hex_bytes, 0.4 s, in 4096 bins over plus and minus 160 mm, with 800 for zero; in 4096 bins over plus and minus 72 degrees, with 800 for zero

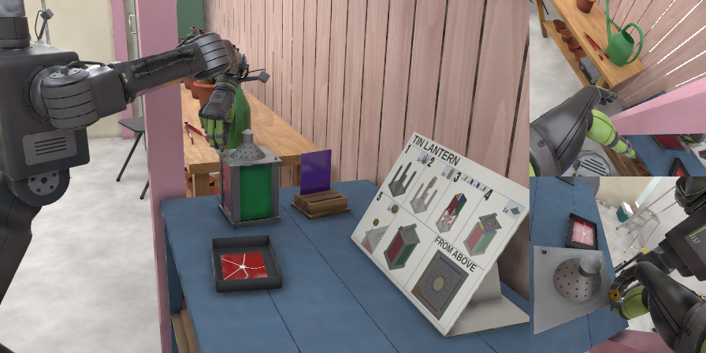R -115 432 1445, 0 100 0, -40 0 -92, 17, tips 15 30 124, 24 63 125, 6 62 125, -10 43 56, -22 42 51. L -507 295 1646, 78 46 -42, -26 -37 -89, 96, tips 15 12 123, 21 -106 124, 4 -106 125, -13 -107 122, -28 -104 102. Base. Camera 1427, 0 34 94, 100 0 0

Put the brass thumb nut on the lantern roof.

801800828800800800FA48118068018008008008037F57F3800800800800800800800800800800800800000800800800800800800800800800800800800800800800800800800
